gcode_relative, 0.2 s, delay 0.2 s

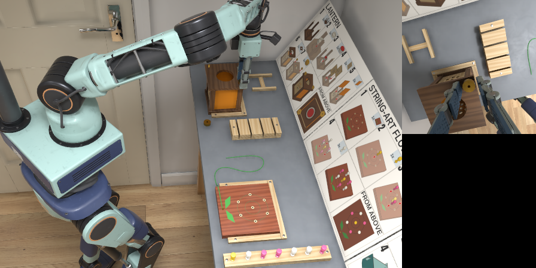R 554 -142 153, 0 0 -100, -64 -77 0, 34. Base. Camera -308 -749 1061, 49 44 -75, 69 -72 3

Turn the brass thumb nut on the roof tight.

G91 G1 X0.1 Y-0.2 Z0.4 A0.0 B0.1 C18.8 S33.7
